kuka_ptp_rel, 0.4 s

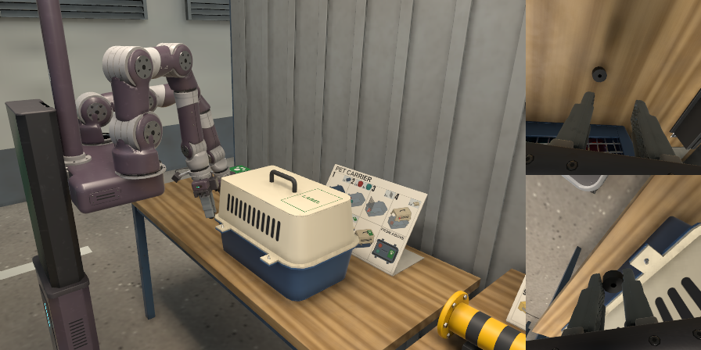R joints -24 -1 77 97 -74 11 140, 300 -124 228, 14 -13 -98, 66 75 -1, 24. L joints -6 83 -11 92 -78 -5 1, 545 123 114, 27 -11 -96, 96 12 26, 45. Torso joints 904. Base. Camera -288 -1182 780, 57 75 -33, 80 -61 0

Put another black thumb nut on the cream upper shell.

R: PTP_REL {A1 0.02, A2 0.27, A3 1.79, A4 -1.97, A5 -0.44, A6 -0.03, A7 0.43}
R: GRIP(15.8)
L: PTP_REL {A1 0.91, A2 7.65, A3 -0.69, A4 -10.10, A5 -42.72, A6 -6.38, A7 56.32}
SET_torso({t1 5.9})
